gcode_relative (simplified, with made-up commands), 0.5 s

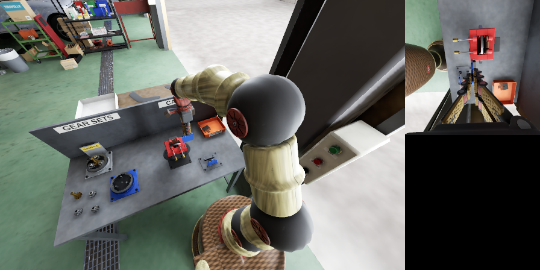R 538 89 332, -2 -1 -100, 100 7 -2, 4. Camera 47 168 932, 58 -20 -79, -32 -95 0

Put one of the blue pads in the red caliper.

G91 G1 X15.0 Y71.5 Z-15.8 A0.0 B0.0 C0.0 S0.1
